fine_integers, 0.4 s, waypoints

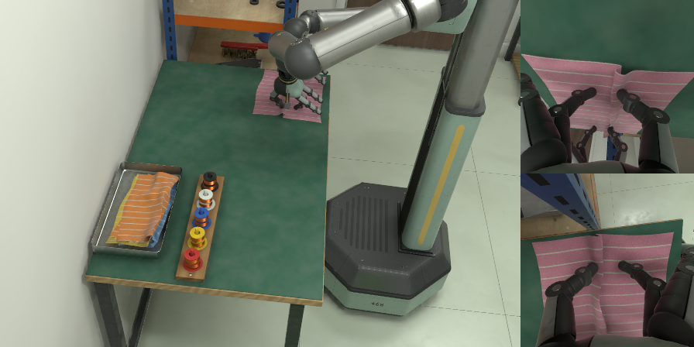R 409 -138 20, -4 -28 -96, -100 1 4, 29, tips 0 -23 145, 23 103 129, 0 24 146, -23 102 129. L 413 21 21, -5 -28 -96, 100 -1 -5, 29, tips 0 23 145, 23 -103 129, 0 -24 146, -23 -102 129. Base. Camera 329 1598 1294, 7 -70 -71, -99 -14 4
40948,-13826,1977,20524,-20519,2461,2915,0,-2276,14477,2303,10294,12890,0,2409,14626,-2303,10229,12901,41278,2135,2077,20963,20845,-3451,2935,0,2330,14466,2303,-10280,12905,0,-2375,14627,-2303,-10237,12932,0,0,0

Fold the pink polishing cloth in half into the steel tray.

40877,-13717,1675,20913,-20743,3139,3172,0,-2548,14482,2303,10299,12913,0,2467,14617,-2303,10201,12974,41135,2165,1761,20641,20669,-2664,3098,0,2518,14489,2303,-10204,12989,0,-2386,14621,-2303,-10180,12968,22,19,-2
